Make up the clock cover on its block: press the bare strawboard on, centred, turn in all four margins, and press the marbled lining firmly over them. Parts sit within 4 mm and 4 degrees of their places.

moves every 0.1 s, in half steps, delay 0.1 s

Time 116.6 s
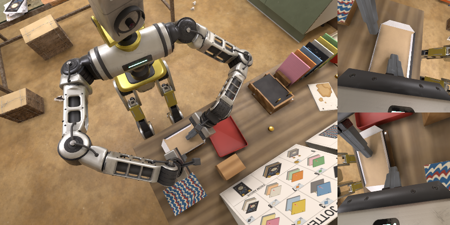C567 R502692275527590533548517414000e419622272 L506693296444576468451500587000e569663377

R493508514481500487500
R496512508490500494500
R498512502
hold
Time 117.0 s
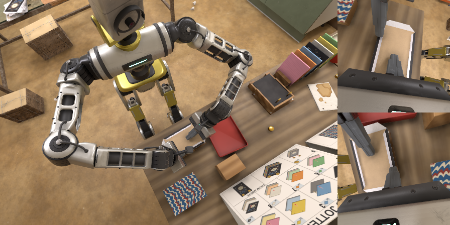C567 R500693278536591520549500413000e414617272 L506693296444576468451500587000e569663377

hold
hold
R480492499
R458480500
R432486499
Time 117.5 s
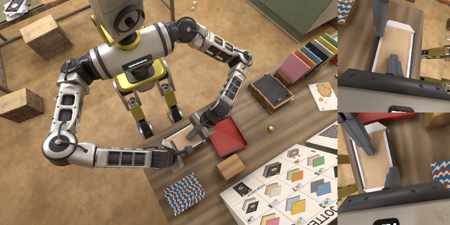C567 R499693278535591520549500413000e412616271 L506693296444576468451500587000e569663377

R412504502
R406512502
R418514503e428498507
R456520504e464500504
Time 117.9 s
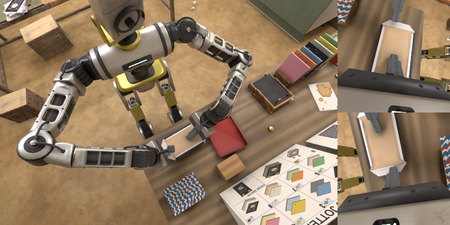C567 R482692279536591520549500413000e396614272 L506693296444576468451500587000e569663377

R492526506
R508526504
R510520502
R510504504
